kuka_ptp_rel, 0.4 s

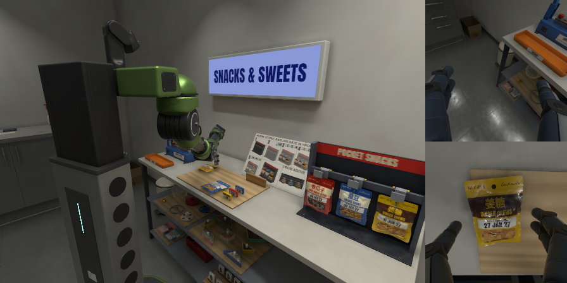R joints -14 52 50 36 -85 121, 727 8 65, -6 1 -100, -23 -97 1, 111, tips 0 -65 146, 12 63 147, -12 63 147. L joints 76 -9 142 71 -108 64, 340 500 160, 71 41 -58, 50 -87 0, 126, tips 0 75 145, 12 -74 147, -12 -74 147. Torso joints 517. Base. Camera -503 -657 591, 86 45 -26, 46 -89 -1

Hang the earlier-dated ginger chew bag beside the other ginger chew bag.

R: PTP_REL {A1 -0.33, A2 -3.27, A3 3.38, A4 -0.10, A5 0.10, A6 0.33}
R: GRIP(107.5)
R: SET_thumb({thumb_x 0.0, thumb_y 1.4, thumb_z -0.1})
R: SET_index({index_x 0.0, index_y -1.8, index_z 0.1})
R: SET_middle({middle_x 0.0, middle_y -2.3, middle_z 0.1})
